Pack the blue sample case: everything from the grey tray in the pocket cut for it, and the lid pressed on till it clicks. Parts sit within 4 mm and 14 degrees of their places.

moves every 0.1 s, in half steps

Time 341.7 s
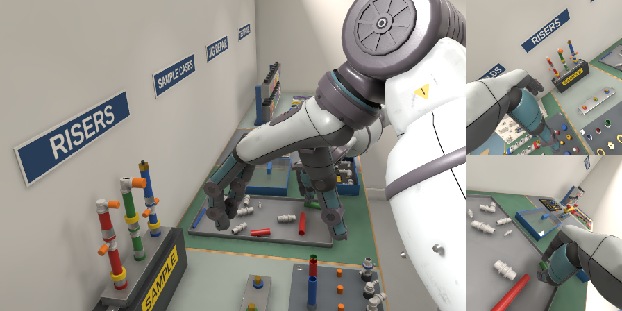C525 R551662514501600505490495599011t522536653i523580655m509554593e636603561 L511570349500600500594500466119t522514652i530370654m506370654e572593264

R470518450499528503500e418456465
R473520458499520503500e436478467
R485516474e463494479
hold
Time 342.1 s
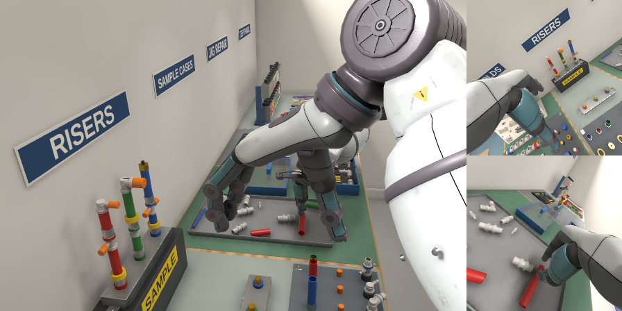C525 R545666505500600505505495600011t522536653i523580655m509554593e623597555 L510571348501600500594500466119t522514652i530370654m506370654e572593264

hold
hold
R486514497500504500500e485492491
R472526497500508500500t500497500i499503500e469482482
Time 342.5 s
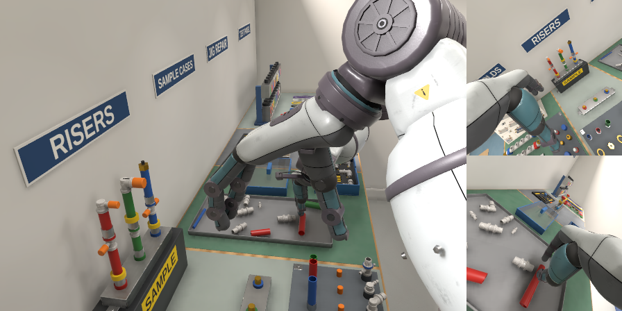C525 R545666505500600505505496600011t522536653i523580655m509554593e621596554 L511570349500600501594500466119t521514652i530370654m506370654e572593264

R473532499500508500500e466474481
R483530499500506500500e475476487
R494526502e485482491
R499520503e491486494
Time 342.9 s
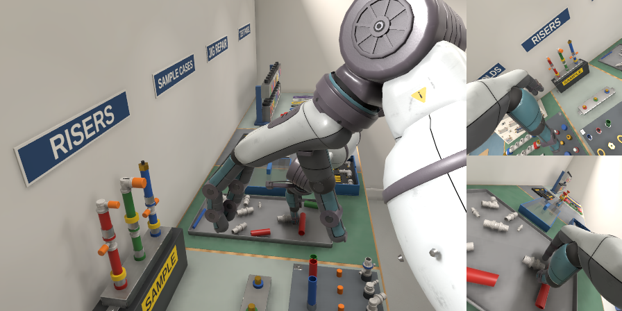C525 R540673505500600505510495599015t521533653i523583655m509554593e616592551 L510571349501600501594500466119t522514652i530370654m506370654e571593264

hold
R500504500
hold
hold
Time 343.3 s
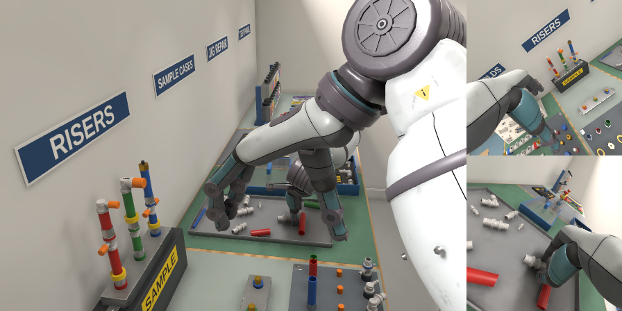C525 R540674505500600505510495599015t521533653i523583655m509554593e615591550 L511571349500600501594500466119t522514652i530370654m506370654e572593264

Rt500503500i501496500
Rt500506500i501493500
Ri501493500
Rt500505500i501493500
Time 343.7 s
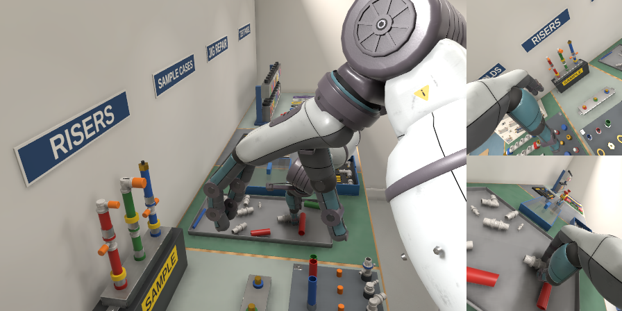C525 R540674505500600504510496599007t522538653i524577655m509554593e615591550 L511570349501600501594500466119t522514652i530370654m506370654e572593264

Rt500505500i501493500
Rt500502499i500496499
Rt501506498i501493497m500500498
Rt501510497i502489496m500499496
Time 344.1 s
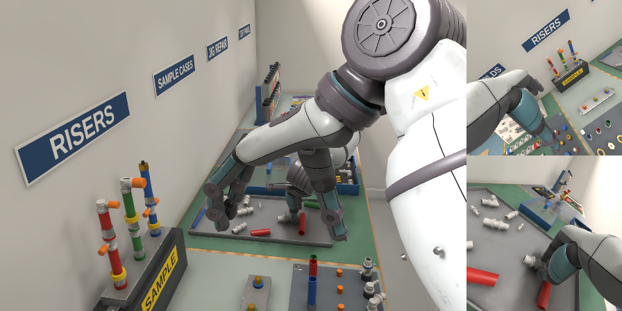C525 R540674505500600504510496599005t522538654i524574656m509554593e615591550 L511570349501600501594500466119t522514652i530370654m506370654e572593264

R500498500t501512496i502489496
R500478500t501513497i502488497m500500496e494470499
R501456502500498500500t501512497m500500496e500446504
R508434512499484498500m500500496e520436516
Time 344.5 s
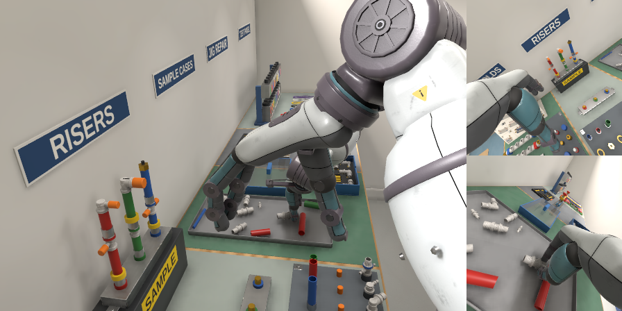C525 R540670505500600504510496599003t522540653i524574655m509554587e615585551 L510571349501600501594500466119t522514652i530370654m506370654e572593264

R520428527500470496500m500500496e552440536
R544446557498456494500e594454556
R563474583498450494500i501488496m500500496e632470572
R572496594498448494500e654492572
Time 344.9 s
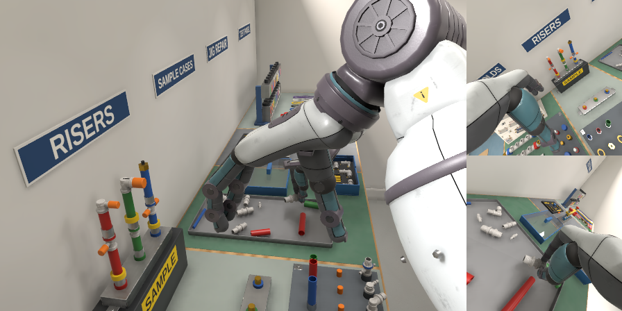C525 R548659516502600504481496598003t522540653i524573655m509554583e633575561 L510571348501600501594500466119t521514652i530370654m506370654e572593264

R571504592500450493500m500501497e659510562
R570502593501450494500e667512549
R572506594501448494500e677510538
R576506596501446494500m500501498e684514524
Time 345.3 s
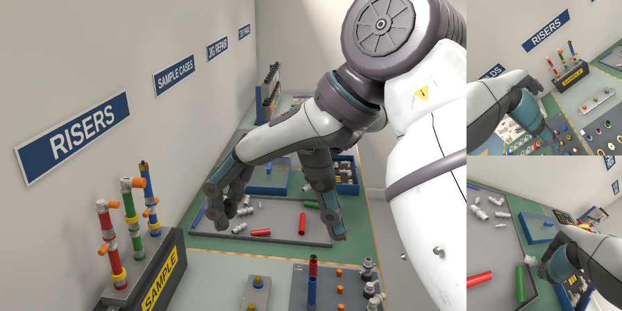C525 R562660534505600506450497586004t522540653i524573655m509555580e668577572 L510570349500600501594500466119t521514652i530370654m506370654e572593264

R576506599501446494500e685520509
R576504599502446496500
R576508599502446496500
R571504595503448498500
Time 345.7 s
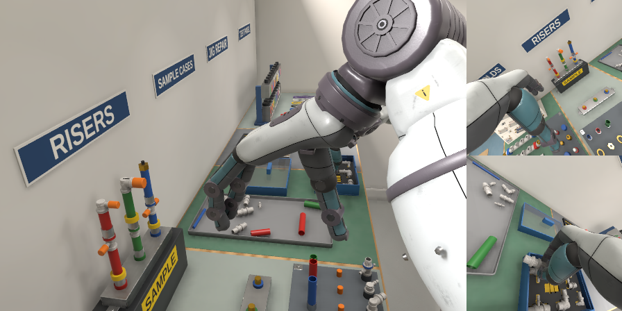C525 R580661557506599512417499556004t522540653i524573655m509556578e706581572 L511570349500600501594500466119t522514652i530370654m506370654e572593264

R568504590503452498500
R557504577502464499500
R545504562500478500500e569518474
R527502538500490500500
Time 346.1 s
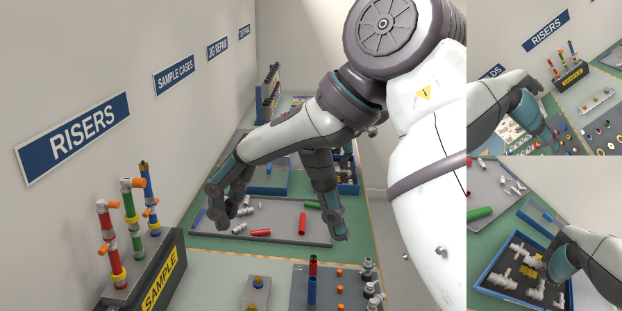C525 R592662573503599515405499531004t522540653i524573655m509556578e727585566 L511570349500600501594500466119t522514652i530370654m506370654e572593264

R510502515
hold
hold
R500516500500504500500
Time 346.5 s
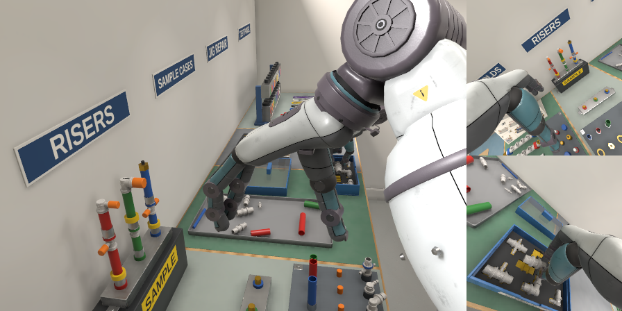C525 R594662575503599515405499530004t522540653i524573655m509556578e729586565 L510571349501600501594500466119t522514652i530370654m506370654e572593264

R501532502500508500500t501509498i502491497
R501538502501508502500t500507498i501492497
R501532502t501506499i501494498
R501524502500502500500m500500501
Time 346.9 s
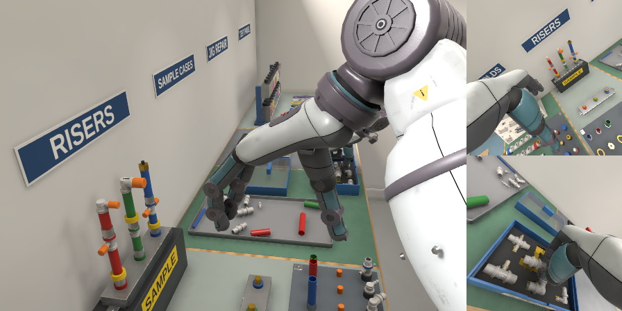C525 R594668575503599515406498534005t522539653i524573655m509556578e728586566 L511571349501600501594500466119t522514652i530370654m506370654e572593264

R501516502t501505499i501495499m500500502
R499508498m500500503
R500504496t500505499i500496499m500499503
R498500494t500504499m500499503
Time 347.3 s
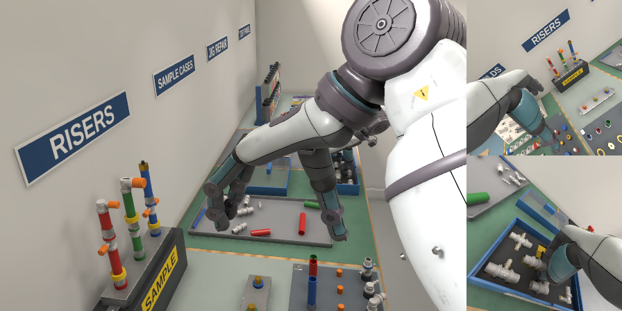C525 R594671575504599515406498535005t522539654i524574655m509555581e727586566 L511570349501600501594500466119t522514652i530370654m506370654e572593264

R498500494
R498500494m500500502
R498500494
R498500494t501504499
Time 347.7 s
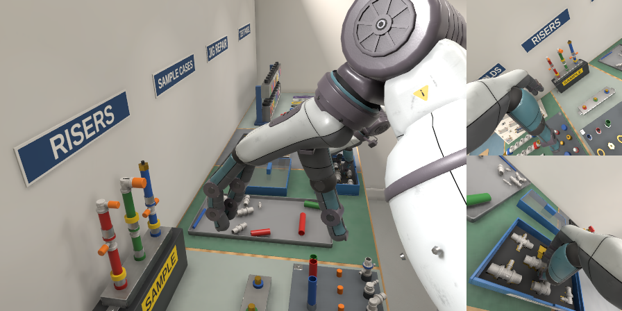C525 R594671574504599515406498535005t521539653i524574655m509555584e726586567 L511570349501600501594500466119t522514652i530370654m506370654e572593264

Rm500500501
Rt502504499
hold
Rt501503499i500497499
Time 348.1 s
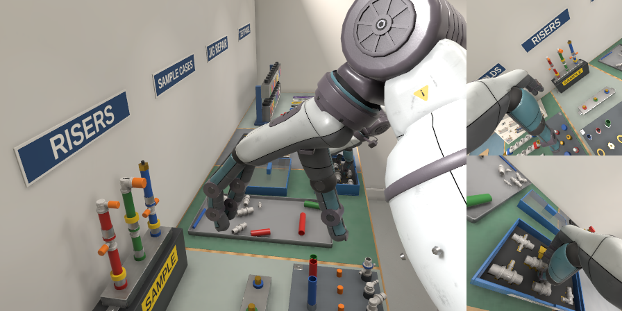C525 R593671574504599515406498535005t521539653i524574655m509555585e726586567 L511570349501600501594500466119t522514652i530370654m506370654e572593264

Rt500501500i500499500
Rt500499500i500501500
hold
Rt500499500i500501500
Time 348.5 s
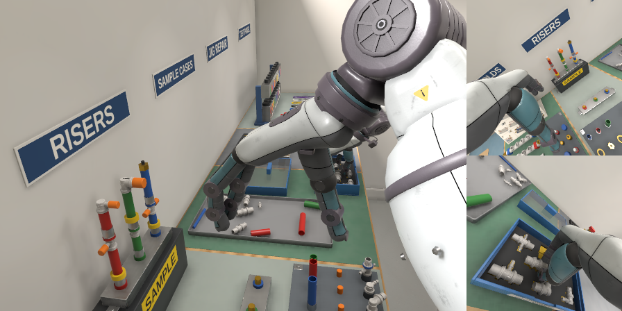C525 R593671574504599515406498535007t520538653i524575655m509555585e726586567 L511571349501600501594500466119t522514652i530370654m506370654e572593264

Rt500499500i500501500
Rt500497500i499503500
Rt500496500i499505500
Rt500498500m500500501
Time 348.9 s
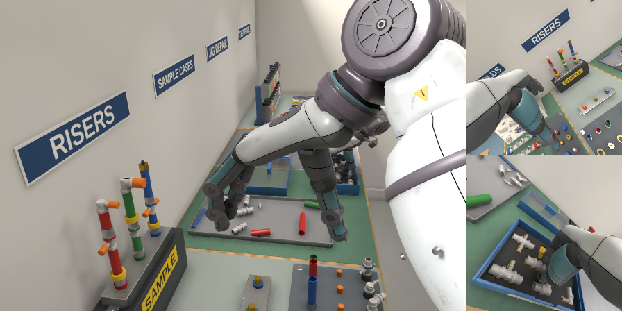C525 R593671573504599515406498535012t520534653i523579655m509555585e726586567 L511571349501600501594500466119t522514652i530370654m506370654e572593264

Rt501501500m500500503
hold
R500498500m500500503
R500494500i500499499m500500503
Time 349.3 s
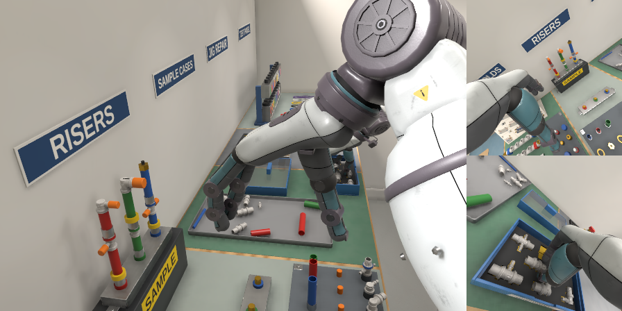C525 R593671574504599515406498535011t521536653i523581656m509555588e726586567 L511570349501600501594500466119t522514652i530370654m506370654e572593264

R501476497
R495458496500498500500m500500503
R473446491499490498500
R446450487500482496500m499500502
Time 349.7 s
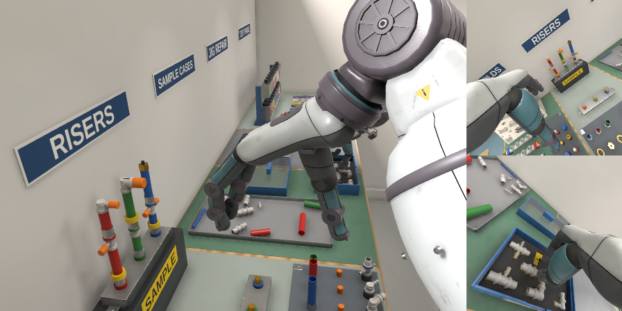C525 R591663572503599515405498532011t521536653i523580655m509554591e726585567 L511570349500600501594500466119t522514652i530370654m506370654e571593264

R412470481498474494500
R387490476497470492500m500500501
R376500473499468491500e364470529
R376504473500468493500e357466519
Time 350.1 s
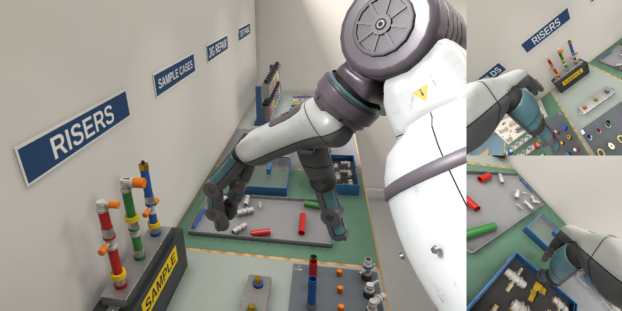C525 R566659567506599515400505508011t521536653i523580655m509554593e703581572 L510571349501600500594500466119t522514652i530370654m506370654e571593264

R376500473501470494500e363468510
R379504471500470493500e362476501
R379504471502468492500e361482492
R378504474503468493500e363486484
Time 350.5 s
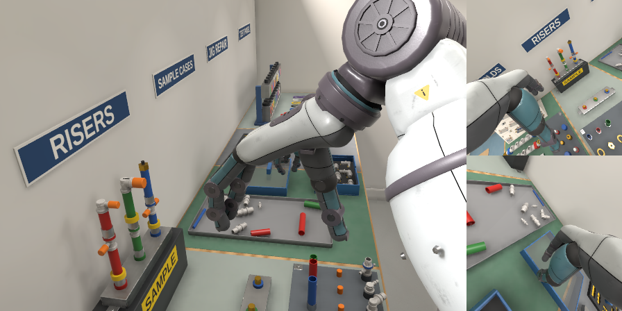C525 R540660561508598517402511485011t521536653i523580655m509554593e673575573 L511570349500600500594500466119t522514652i530370654m506370654e571594264

R377504472501468494500e368494476
R377504472501470494500e367500467
R377502472504470495500e369506459
R379502471504468495500e370512450
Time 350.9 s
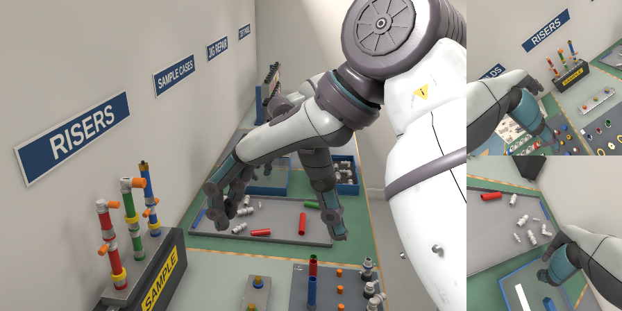C525 R514661555509597520408516464011t521536653i523580655m509554593e644574566 L511570349500600500594500466119t522514652i530370654m506370654e572593264

R379504471506468494500
R377504472507470496500
R383508473507470496500
R391512475505472497500e377536413
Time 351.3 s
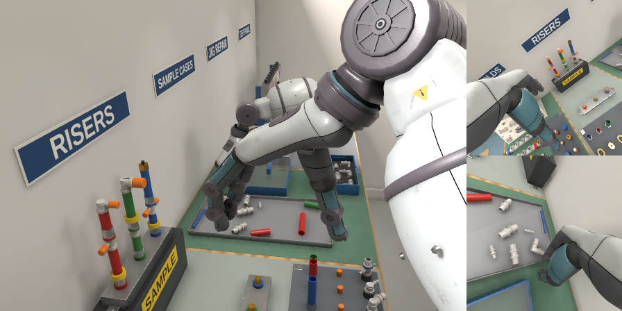C525 R489662550508596525420521444011t521536653i523580655m509554593e616581551 L510571349501600500594500466119t522514652i530370654m506370654e572593264

R412518478503480498500e399530418
R435520485504488500500
R466514496
R491504501503498501500
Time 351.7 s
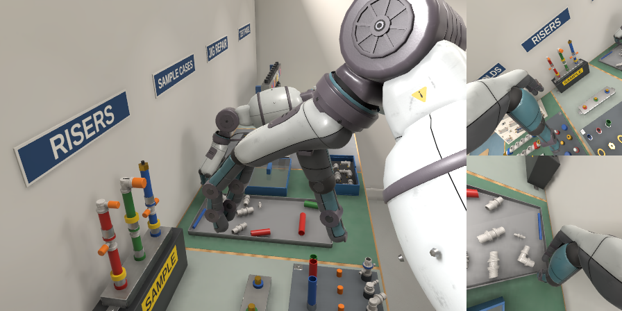C525 R477666547507596527425523439011t521536653i523580655m509554593e599587537 L510571348501600501594500466119t521514652i530370654m506370654e571593264

R502498503
hold
R502502499
R508512487496500505500
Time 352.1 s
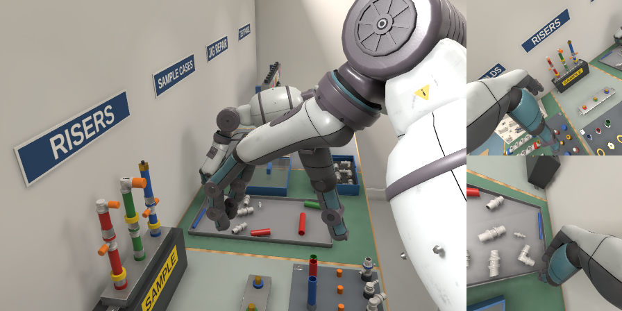C525 R477666547507596527425523438011t521536653i523580655m509554593e599587537 L511570349500600501594500466119t522514652i530370654m506370654e572593264

R516524477493498507500
R520532483491498508500
R513532491491498508500
R506530498
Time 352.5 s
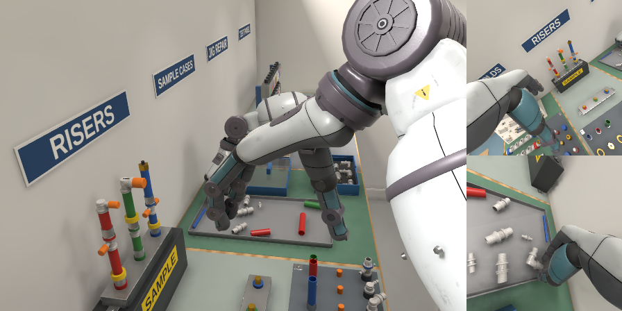C525 R480672544501598522424515436011t521536653i523580655m509554593e605590543 L511570349500600501594500466119t522514652i530370654m506370654e572593264

R502526499
R500514500
hold
hold
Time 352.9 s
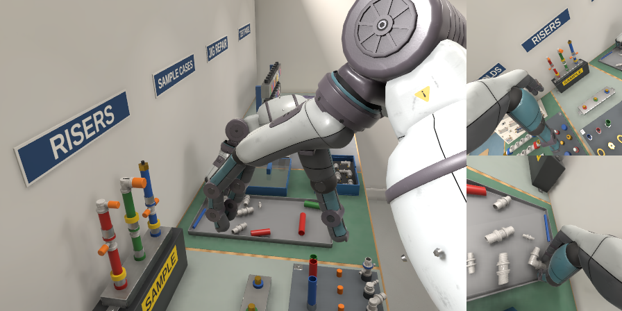C525 R480674543500598522424514436010t521536653i523578654m509554593e606592543 L511571348501600501594500466119t522514652i530370654m506370654e572593264

Ri499502501
Rt500502500i500501501
Rt500505500i500497501
Rt500505500i500496500
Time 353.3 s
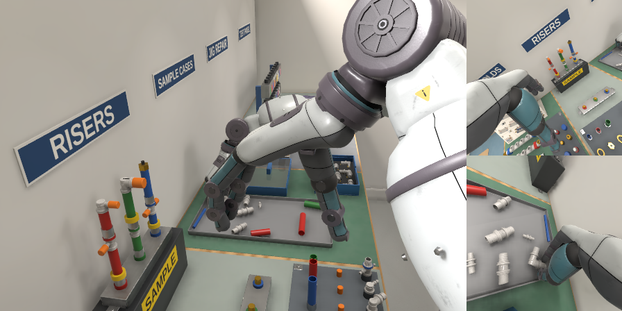C525 R480674543500598521424514436008t521538653i523578655m509554593e606592543 L511570348500600501594500466119t522514652i530370654m506370654e572593264

Rt500505500i501495500
Rt500505500i501494500
Rt500502499i500498499
R502508503t501506498i501494498m500500498
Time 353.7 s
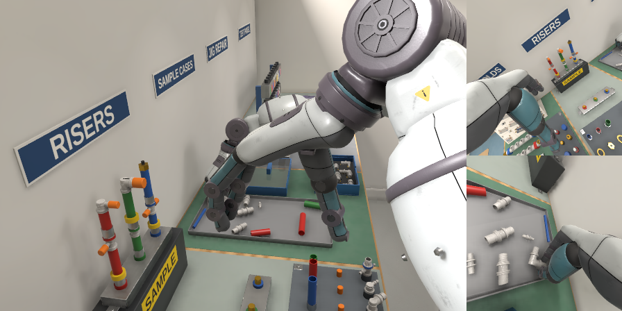C525 R480673543500598521424514436003t521541654i524575656m509554593e606592543 L511570348500600501594500466119t522514652i530370654m506370654e572593264

Rt501510496i502490496m500499496
R501504502t501511496i502488496
R501484502t501511497m500500496e498482501
R504460502500504500500m500500496
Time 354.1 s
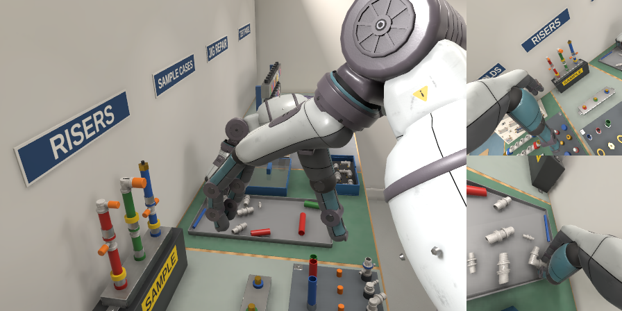C525 R480672543500598522424514436001t521542653i524574654m509554588e606591543 L510571349501600501594500466119t522514652i530370654m506370654e572594264

R514434507501524502500m500500496
R532430513499548503500t501509498i501491498m500500496
R555446519498558504500t501508498i501492498m500500496e570422553
R575474523498560504500t501509497i501490497m500500496
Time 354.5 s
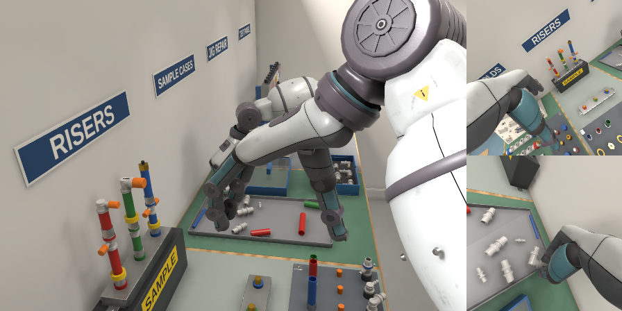C525 R489660546506598520407513465001t521542653i524574655m509554582e616578551 L511570348501600501594500466119t522514652i530370654m506370654e572593264

R584494527499560506500t501511497i502489497m500500497
R586502526499560506500m500501498e579468544
R588504526500562504500m500501498e577492541
R592504528502566503500m500502498e573498536
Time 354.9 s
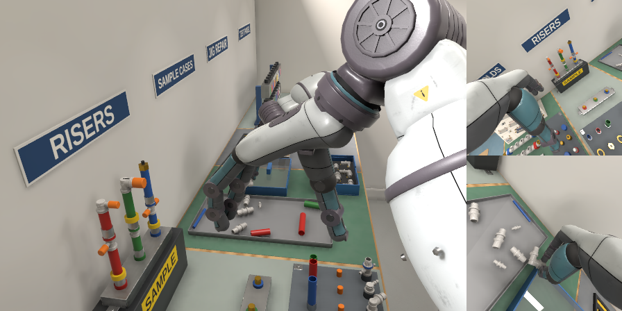C525 R505660551510598517400509503001t521543653i524574655m509555580e633570561 L510571349501600501594500466119t521514652i530370654m506370654e572593264

R593502530502568503500m500501499e566494529
R596500531502570503500e560492523
R597500532504570502500e550496518
R597504532504570502500e546500516
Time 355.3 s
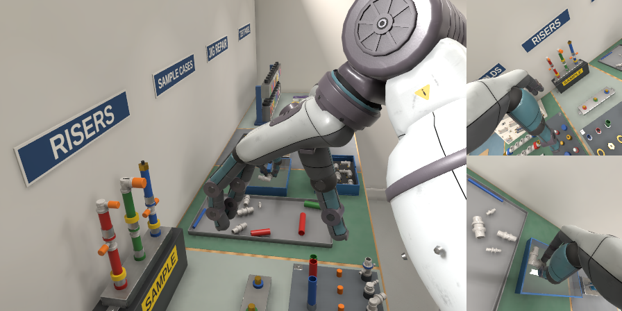C525 R529660558514598512417505556002t521543653i524574655m509556578e647569567 L511570349501600501594500466119t522514652i530370654m506370654e572593264

R597506532504570500500e539502513
R597504532504570500500e533504510
R597504532504570500500e529502508
R597504532506570498500
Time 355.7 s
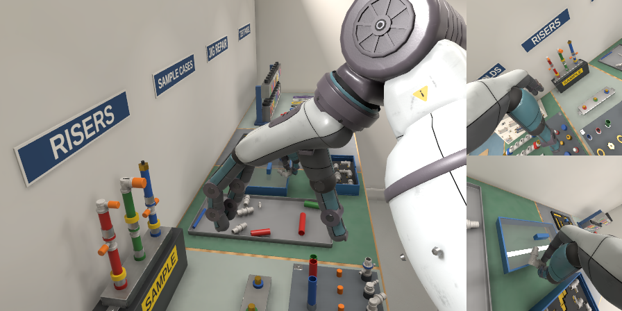C525 R547661564516598507450502586002t521543653i524574655m509556578e657570570 L510571349501600501594500466119t522514652i530370654m506370654e572593264

R597502532505570497500
R600508533504570495500
R597506532504570495500e526508507
R597504532504568495500e525504505 Le497502502
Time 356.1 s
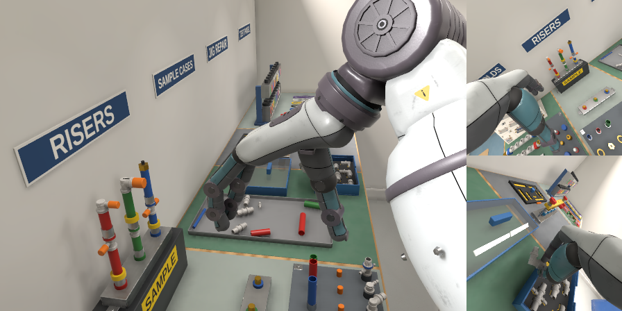C525 R571662571518598500504499600002t521543653i524574655m509556578e664572571 L511571349501600501594500466119t522514652i530370654m506370654e572593264

R591504530503560493500e529508505
R576498525501542494500e534504504 Le503494498
R559506517501524494500
R529504508
